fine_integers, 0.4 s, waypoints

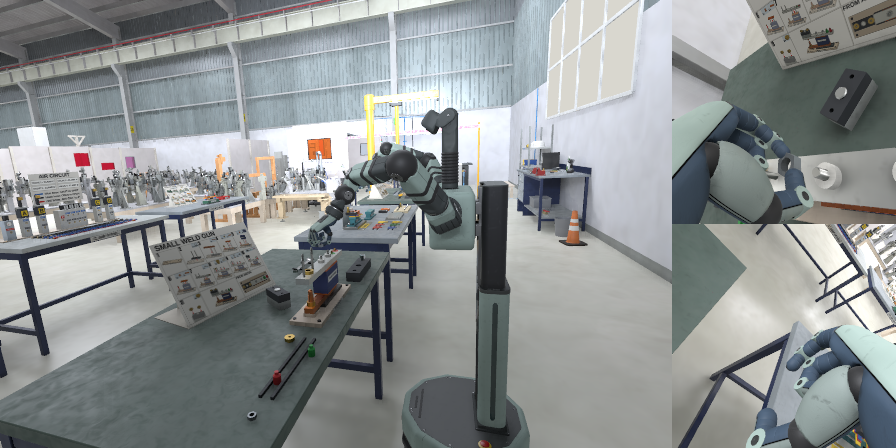R 510 -409 314, 0 0 -100, 98 -20 0, 26, tips 13 13 91, 13 66 91, 5 37 62, -8 34 55. L 481 352 210, 1 0 -100, -78 -62 -1, 6, tips 14 -25 90, 15 -51 92, 5 -38 53, -9 -36 47. Base. Camera 51 1452 518, 31 -93 -19, -95 -31 -6
50980,-40864,31398,24284,19872,6,2576,1309,1282,9062,1320,6576,9108,515,3660,6210,-840,3376,5545,48093,35212,21042,-28266,13690,-164,640,1427,-2517,9030,1496,-5056,9192,530,-3777,5292,-874,-3572,4685,0,0,0

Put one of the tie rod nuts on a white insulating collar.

50960,-40844,31406,24287,19874,20,2591,1266,1247,9064,1306,6579,9101,516,3704,6201,-839,3376,5556,48287,35375,18609,-29017,11995,-110,0,1455,-3070,8799,1599,-4371,8869,530,-3728,5354,-872,-3576,4677,2,3,2
